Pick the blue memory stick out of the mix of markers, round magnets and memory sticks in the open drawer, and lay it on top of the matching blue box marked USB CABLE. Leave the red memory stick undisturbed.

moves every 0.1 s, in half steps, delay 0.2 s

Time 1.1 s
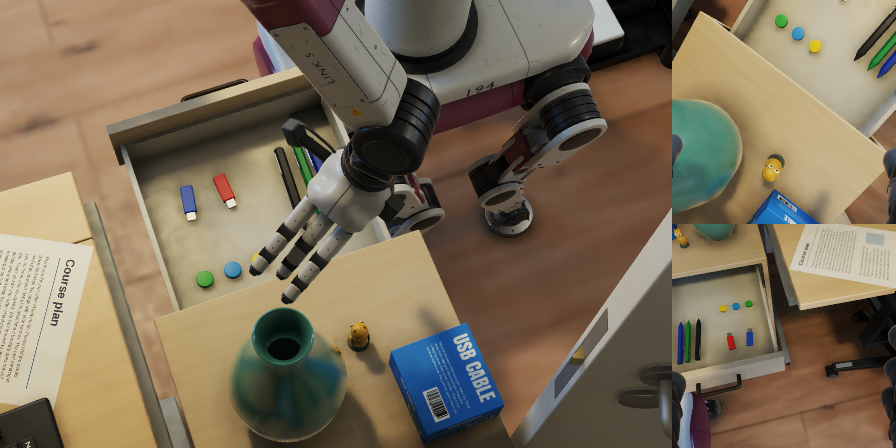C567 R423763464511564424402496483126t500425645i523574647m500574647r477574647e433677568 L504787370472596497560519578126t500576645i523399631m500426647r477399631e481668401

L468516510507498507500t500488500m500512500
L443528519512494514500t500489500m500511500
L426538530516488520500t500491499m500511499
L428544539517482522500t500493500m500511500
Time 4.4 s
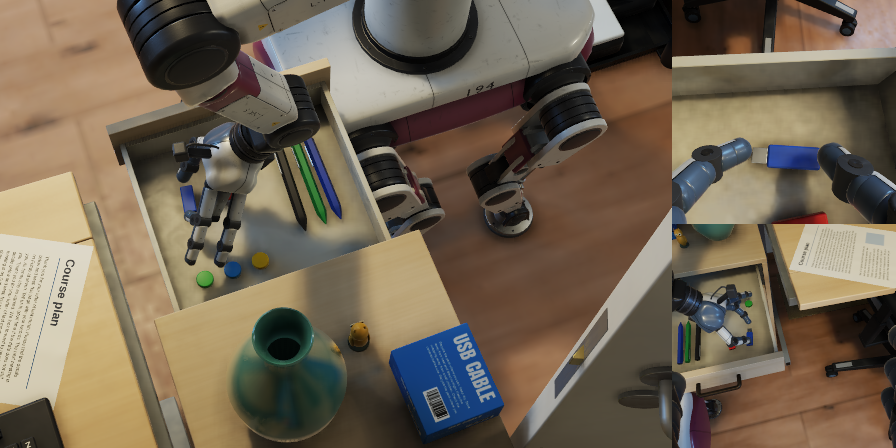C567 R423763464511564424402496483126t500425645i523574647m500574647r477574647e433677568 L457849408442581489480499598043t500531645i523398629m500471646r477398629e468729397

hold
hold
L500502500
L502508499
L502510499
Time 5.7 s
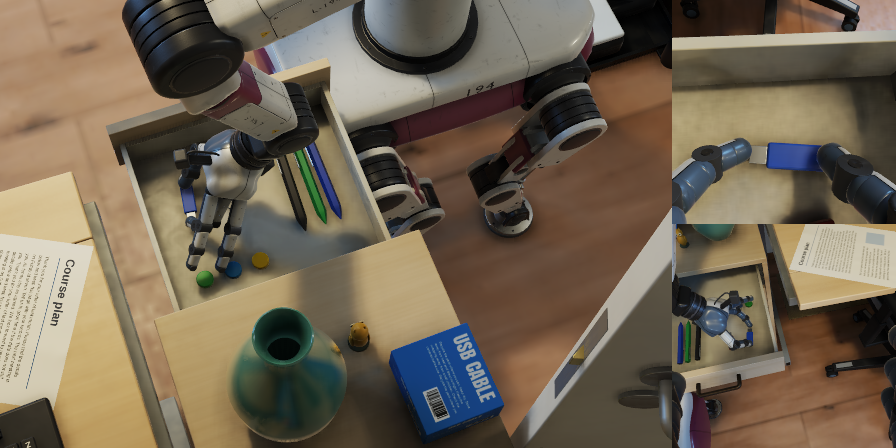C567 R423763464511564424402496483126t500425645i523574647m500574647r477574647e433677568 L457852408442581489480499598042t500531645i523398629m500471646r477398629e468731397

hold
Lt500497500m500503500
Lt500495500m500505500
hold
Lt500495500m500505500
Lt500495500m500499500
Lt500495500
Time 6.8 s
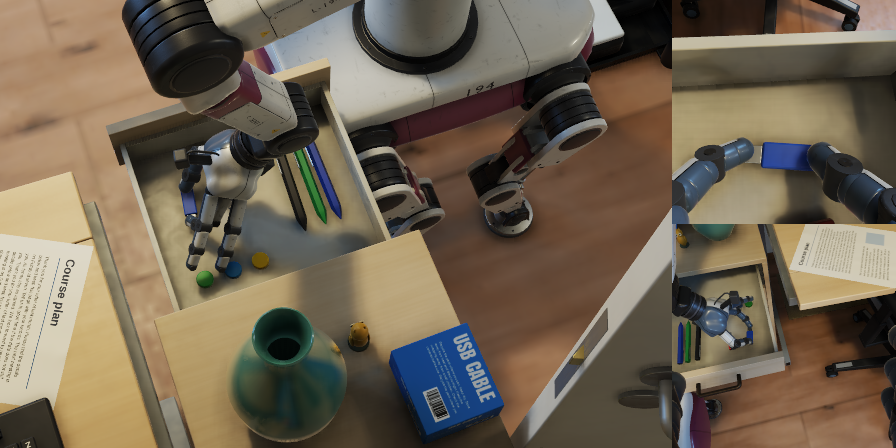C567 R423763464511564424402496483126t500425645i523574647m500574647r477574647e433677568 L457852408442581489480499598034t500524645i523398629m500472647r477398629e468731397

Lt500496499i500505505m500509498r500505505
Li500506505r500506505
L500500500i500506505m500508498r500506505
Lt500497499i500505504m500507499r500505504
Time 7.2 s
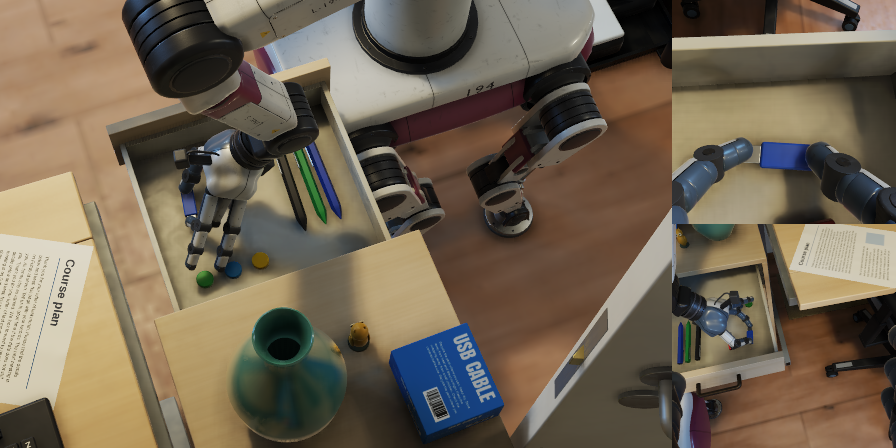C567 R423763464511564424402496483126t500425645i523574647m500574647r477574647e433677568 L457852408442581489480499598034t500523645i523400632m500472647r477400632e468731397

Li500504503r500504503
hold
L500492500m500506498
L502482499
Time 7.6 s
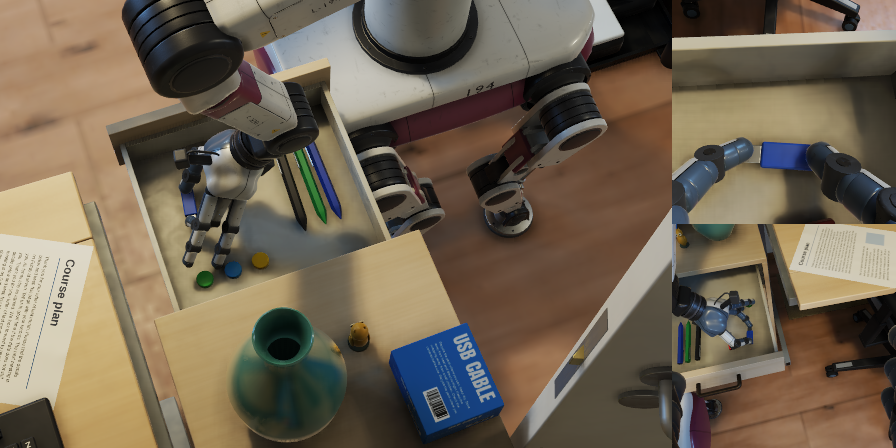C567 R423763464511564424402496483126t500425645i523574647m500574647r477574647e433677568 L457852408442581489480499598034t500524645i523406637m500472647r477406637e468731397

L502464496500498500500
L504446492499494498500
L515428483497486499500
L526414470494476502500e502428489
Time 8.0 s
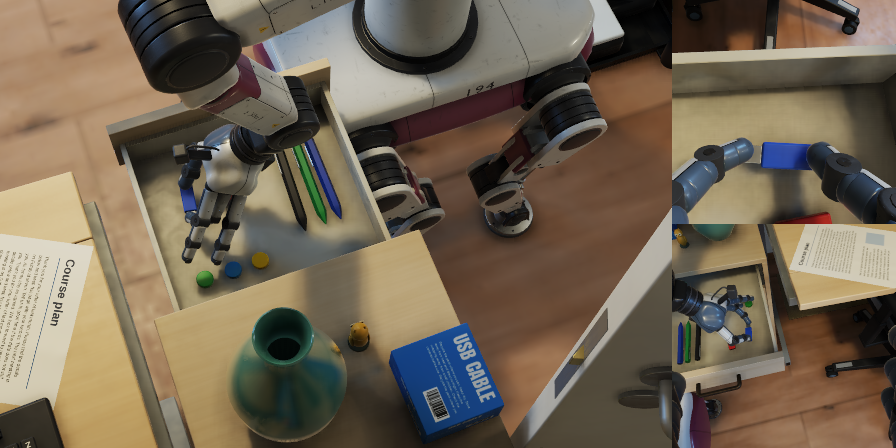C567 R423763464511564424402496483126t500425645i523574647m500574647r477574647e433677568 L458847408442581488479499598034t500524645i523407637m500472647r477407637e468727396

L535418459492468503500e505434487
L539430454493462500500e510448483
L541446450492460498500e511458481
L543454449492460498500t500496499i500501501m500507499r500501501e514466481
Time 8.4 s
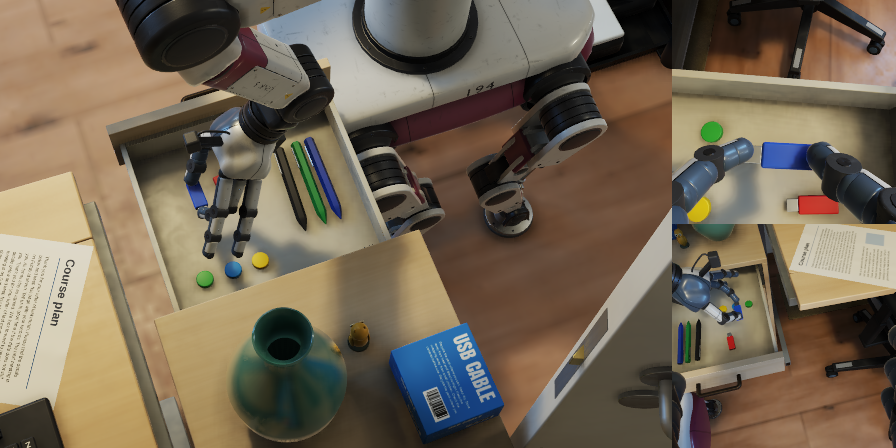C567 R423763464511564424402496483126t500425645i523574647m500574647r477574647e433677568 L464830401445580475461503592034t500524645i523407637m500472647r477407637e468713394

L547460449491462497500t500495498i500502501m500508498r500502501
L549464448492462496500
L549466448493462493500
L551468446494460492500i500503502r500503502
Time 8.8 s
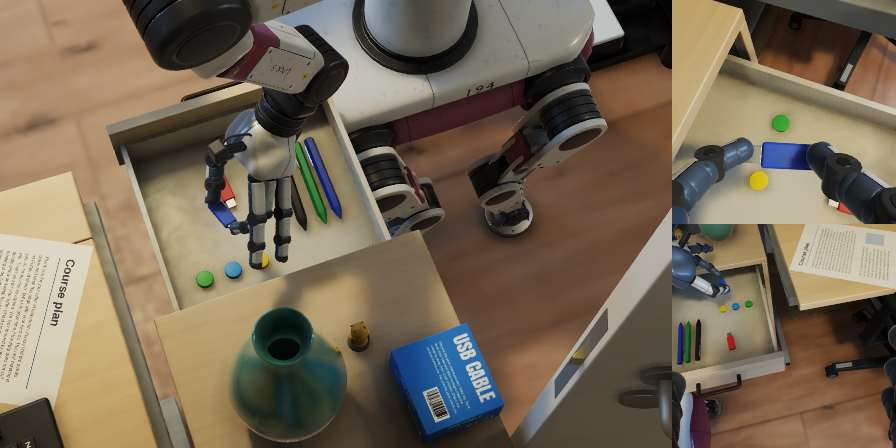C567 R423763464511564424402496483126t500425645i523574647m500574647r477574647e433677568 L475819388459579454435509575034t500524645i523409638m500472647r477409638e473703387

L555470446493462490500
L557472442493462490500
L560474442496462491500e527464479
L565476442496460491500e533466473
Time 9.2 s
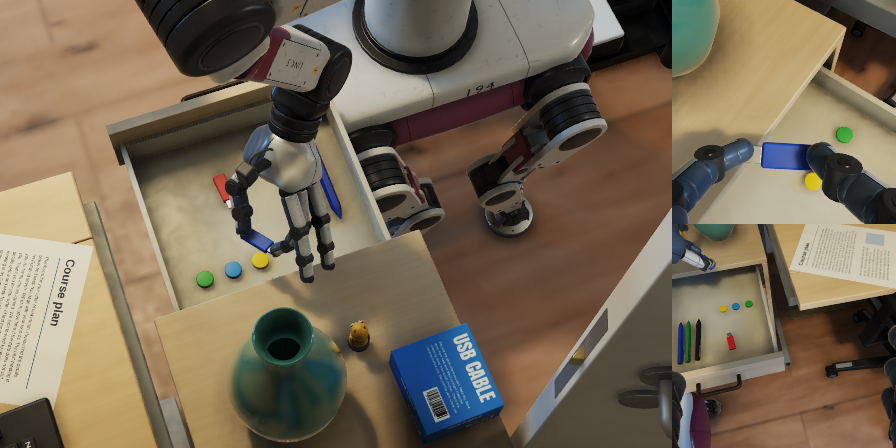C567 R423763464511564424402496483126t500425645i523574647m500574647r477574647e433677569 L487813376478579442417517554034t500524645i523412640m500472647r477412640e478696381

L568478440496460493500e538470467
L571480437497462495500
L577482438496462501500t500496499m500507498
L581484438496462505500i500499499m500506499r500499499
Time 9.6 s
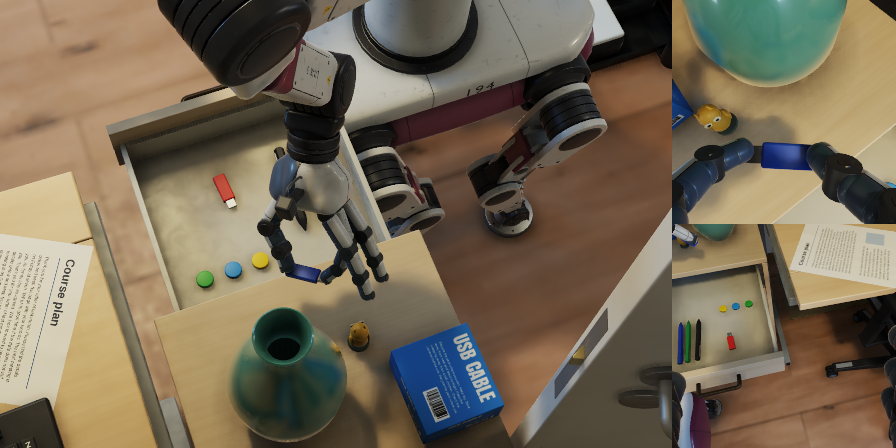C567 R423763464511564424402496483126t500425645i523574647m500574647r477574647e433677569 L502808364499578437406521528034t500524645i523412640m500472647r477412640e487689374

L584486438497462509500
L586490442495464513500i500498499r500498499
L589496442495466518500i500498499r500498499
L589502442499468520500
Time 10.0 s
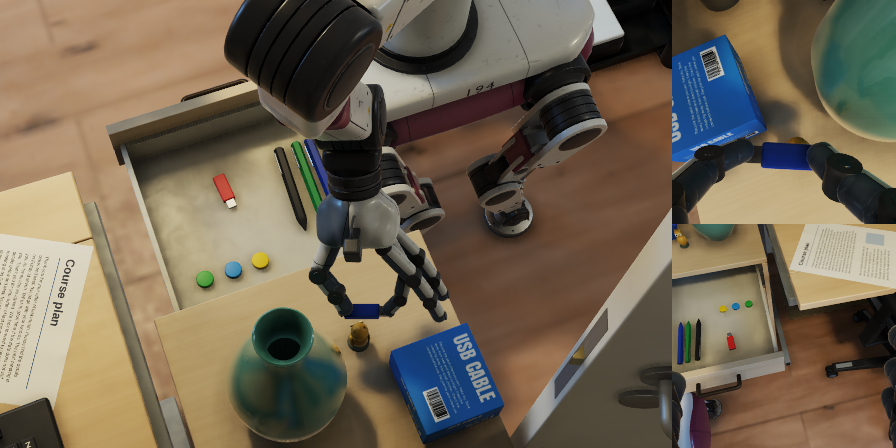C567 R423763464511564424402497483126t500425645i523574647m500574647r477574647e433677569 L517805352510577437401517504034t500524645i523412640m500472647r477412640e498686366

L580510446506474520500
L566518455510482518500
L548520468512490511500
L530518480512496507500
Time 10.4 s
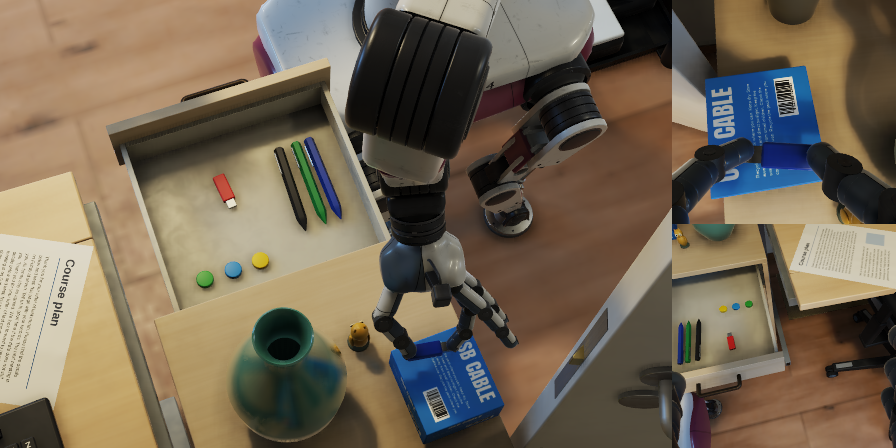C567 R423763464511564424402496483126t500425645i523574647m500574647r477574647e433677569 L537807340511581442402501482034t500524645i523410639m500472647r477410639e525683354

L513510491
L505502497503500501500
hold
hold
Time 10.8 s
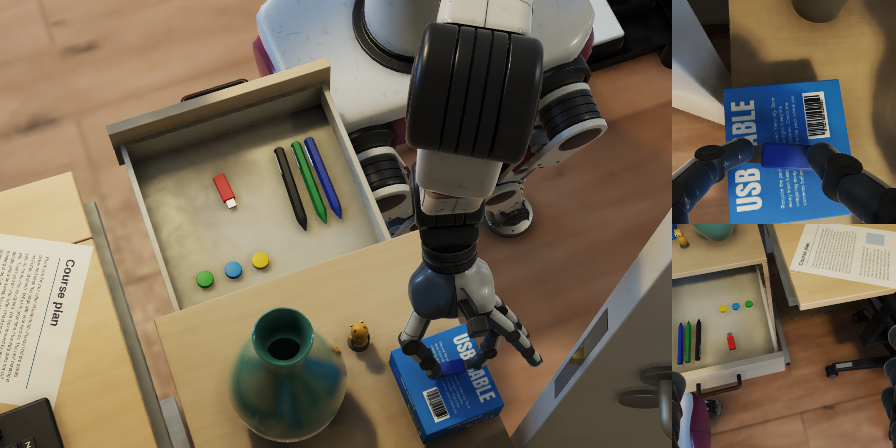C567 R423763464511564424402496483126t500425645i523574647m500574647r477574647e433677568 L541810337510584447402499481034t500524645i523410639m500472647r477410639e531683353

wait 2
L499502498
L499504498
L498506497498498501500
L498508497
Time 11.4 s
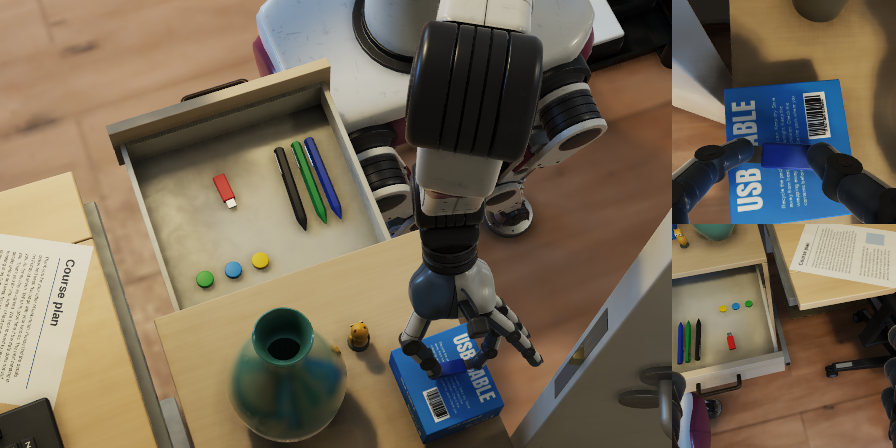C567 R423763464511564424402496483126t500425645i523574647m500574647r477574647e433677568 L541810337510584447402499481034t500524645i523410639m500472647r477410639e531683353

L498508497
L499508498
L499508498
L500508500
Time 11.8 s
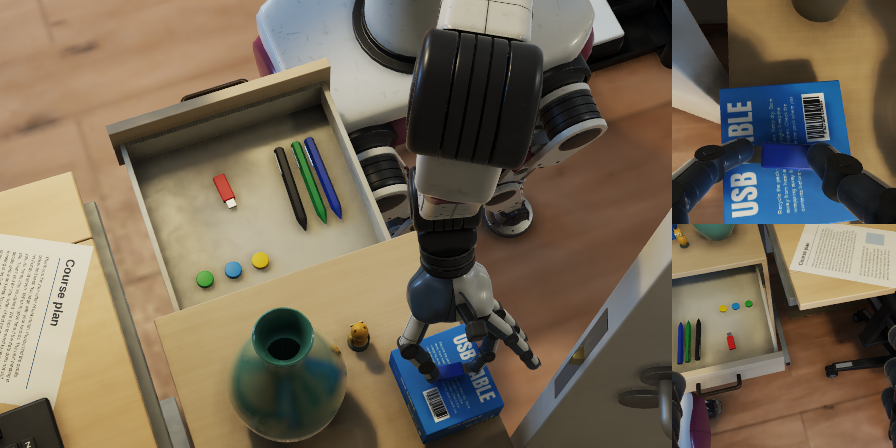C567 R423763464511564424402496483126t500425645i523574647m500574647r477574647e433677568 L540811336510584446402499480034t500524645i523410639m500472647r477410639e531685352

L500508500e492508498
L500508500e492510498
L500508500e496512498
L500500500
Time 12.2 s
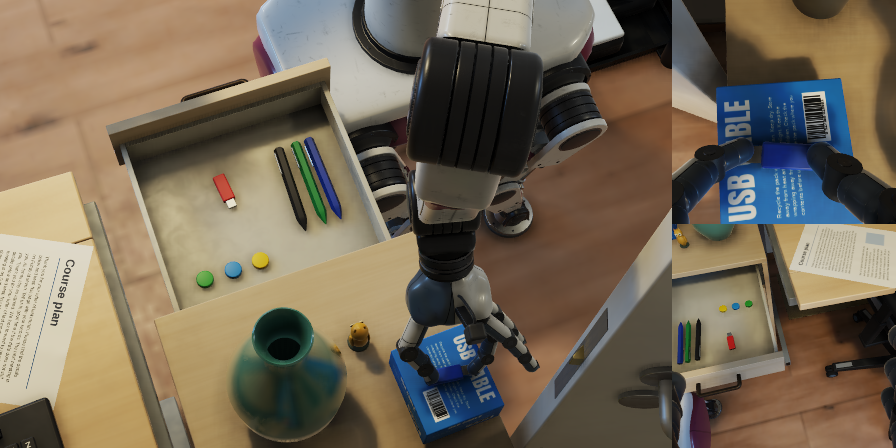C567 R423763464511564424402496483126t500425645i523574647m500574647r477574647e433677568 L540813336510584447402499480034t500524645i523410639m500472647r477410639e531686351

hold
hold
hold
hold
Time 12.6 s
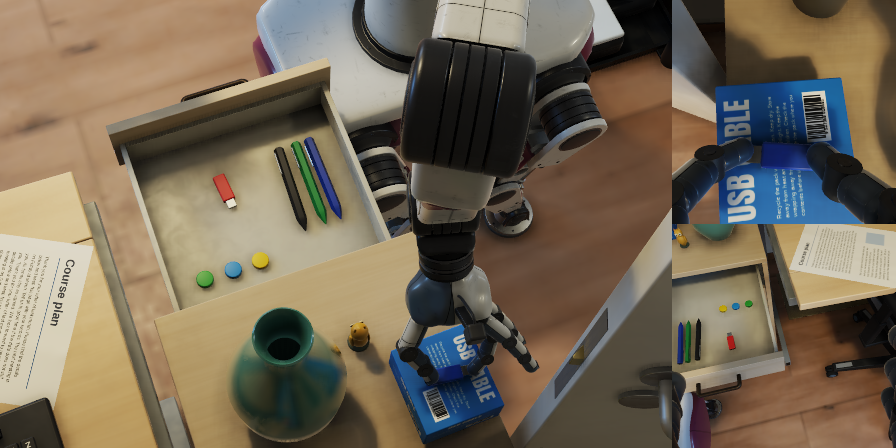C567 R423763464511564424402496483126t500425645i523574647m500574647r477574647e433677568 L540813336510584446402499480034t500524645i523410639m500472647r477410639e530686351

hold
L500500500t500497499i500499499r500499499
L500498500t500501500i500496497m500503499r500496497
Lt500507500i500491493m500498499r500491493
Lt500510500i500489491m500495500r500489491
Lt500509500i500491493m500494500r500491493
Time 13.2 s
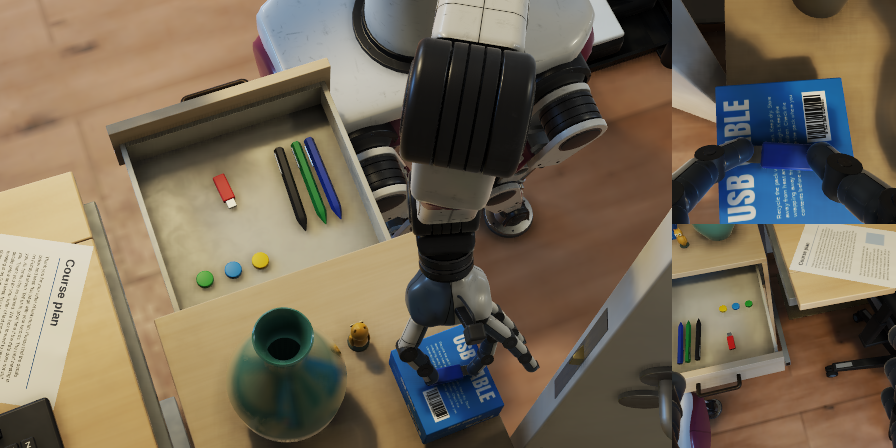C567 R423763464511564424402496483126t500425645i523574647m500574647r477574647e433677568 L540813336510584447402499480034t500524645i523409638m500472647r477409638e530686351

hold
hold
L500498500
L500492500
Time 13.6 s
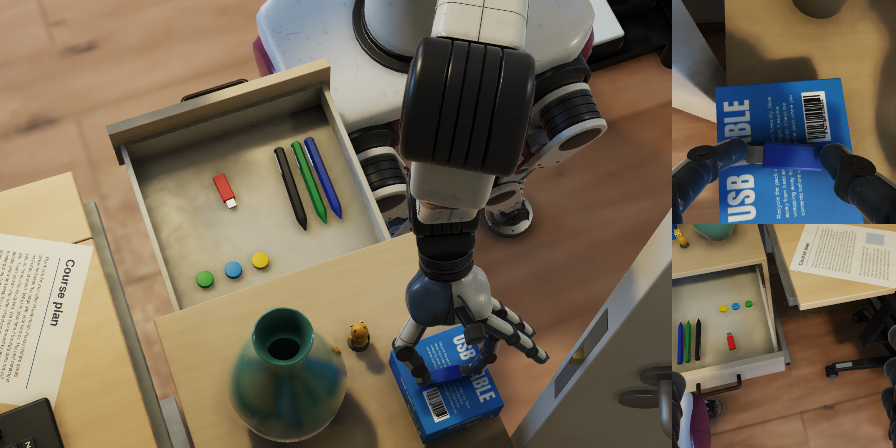C567 R423763464511564424402496483126t500425645i523574647m500574647r477574647e433677568 L540813336510584447402499480049t500534645i523397629m500468646r477397629e530686351

L500482500499500498500
L497464499497500499500
L492448498494500499500
L484436498491500497500
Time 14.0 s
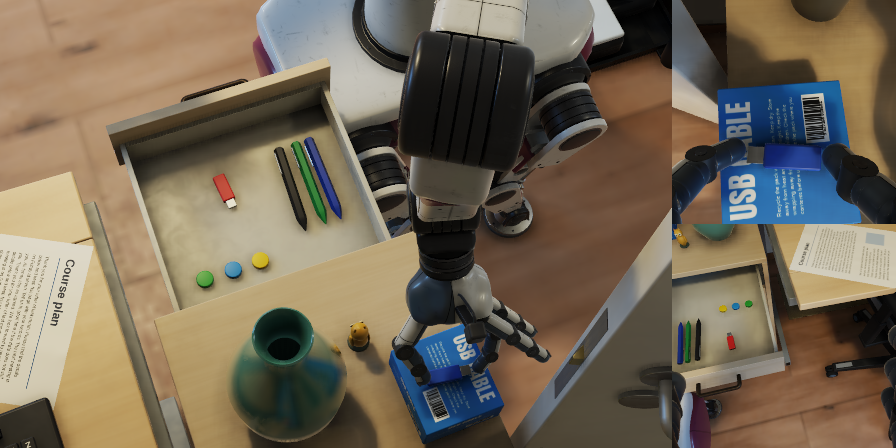C567 R423763464511564424402496483126t500425645i523574647m500574647r477574647e433677568 L540810336510584446402499480050t500534645i523397629m500467646r477397629e529682353

L477430498488498496500
L474438498487498495500
L476452497488500496500
L484474498493500497500
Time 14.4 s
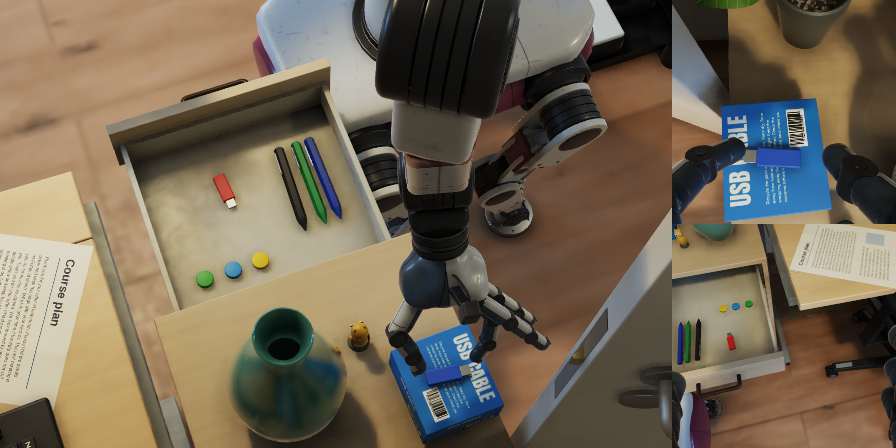C567 R423763464511564424402496483126t500425645i523574647m500574647r477574647e433677568 L536796336512579440402499479050t500534645i523397629m500467646r477397629e522670362

hold
hold
hold
hold
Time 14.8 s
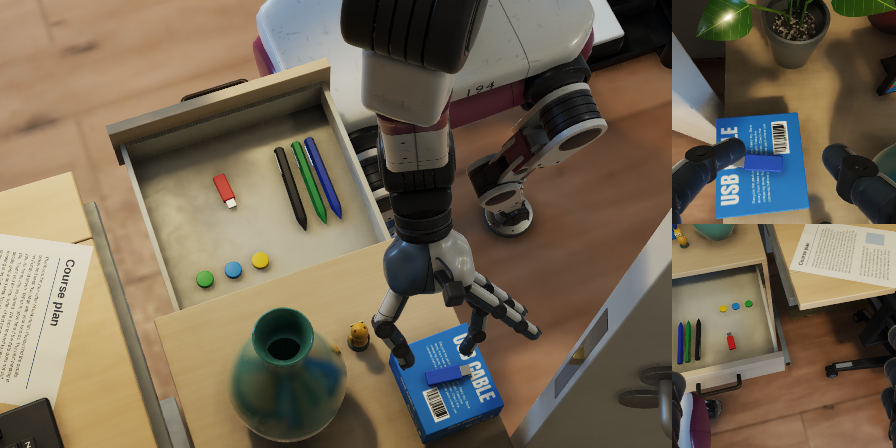C567 R423763464511564424402496483126t500425645i523574647m500574647r477574647e433677568 L534791336514577437402500479050t500534645i523397629m500467646r477397629e520668364

hold
hold
hold
hold
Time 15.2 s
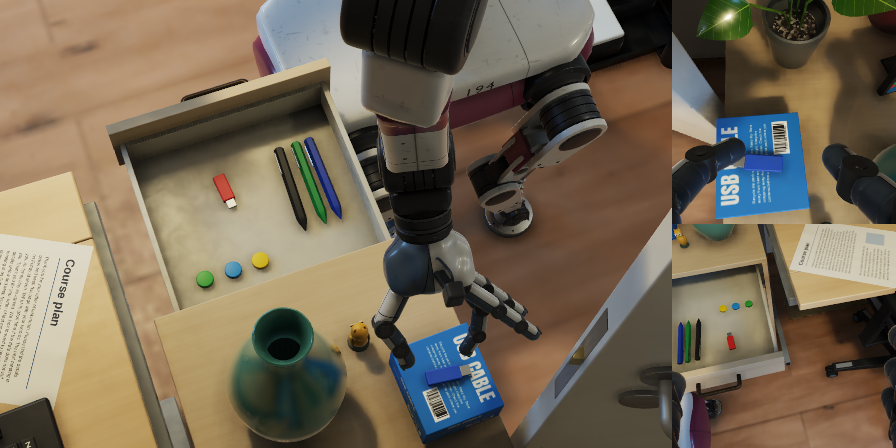C567 R423763464511564424402496483126t500425645i523574647m500574647r477574647e433677568 L534791335514577437402500479050t500534645i523397629m500467646r477397629e520668364

hold
hold
hold
hold
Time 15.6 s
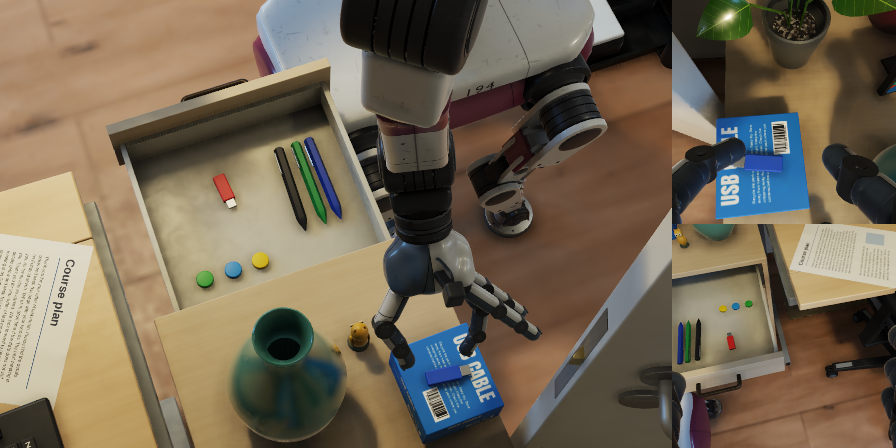C567 R423763464511564424402496483126t500425645i523574647m500574647r477574647e433677568 L534792335514577437402500479050t500534645i523397629m500467646r477397629e520668364

done
